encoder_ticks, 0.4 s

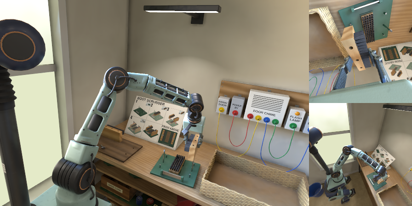R joints -1 31 -54 92 52 60 -70, 544 -306 974, 42 1 -91, -1 100 0, 53. Torso joints 243. Base. Camera -382 -436 1481, 88 35 -32, 39 -92 8
2041,2404,1432,3094,2634,2725,1255,53,243,0,0,2048

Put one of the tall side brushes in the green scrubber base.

2043,2420,1429,3109,2661,2710,1227,42,243,0,0,2048
